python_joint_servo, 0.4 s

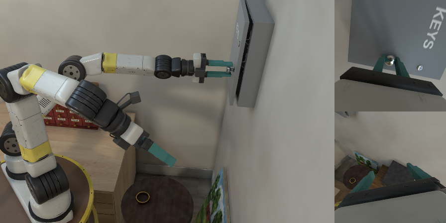R joints 90 -24 11 96 35 70 99, 309 -516 1380, 58 -35 -73, -14 -93 34, 110. L joints -28 42 11 57 135 4 -60, 817 -325 1394, 76 -65 0, 0 0 100, 33. Camera -103 -1005 1999, 53 60 -59, 77 -64 3
right.servo_j([1.566, -0.424, 0.185, 1.683, 0.616, 1.216, 1.730])
right.gripper.move(0.110)
left.servo_j([-0.494, 0.736, 0.188, 1.003, 2.364, 0.073, -1.049])
left.gripper.move(0.033)

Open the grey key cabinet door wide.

right.servo_j([1.566, -0.424, 0.184, 1.683, 0.616, 1.217, 1.729])
left.servo_j([-0.334, 0.544, 0.273, 1.317, 2.337, 0.206, -1.054])
left.gripper.move(0.023)
